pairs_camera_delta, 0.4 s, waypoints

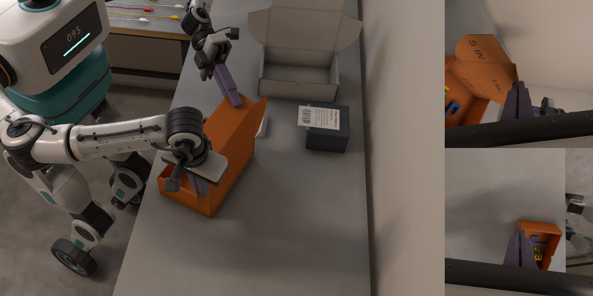R -45 92 1025, 7 49 87, -87 -39 29, 2. L 33 -106 1111, 40 85 -34, 27 -47 -84, 2. Base. Camera 1040, 0 -62 -78

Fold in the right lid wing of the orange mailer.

R: position x=+0 y=+0 z=+0 rotation rx=+0.2 ry=-0.2 rz=+0.1 grip=-2 | L: position x=+8 y=-4 z=-11 rotation rx=+11.0 ry=-16.6 rz=+12.5 grip=+28 | base forward=+0 left=+0 turn_left=+0.0
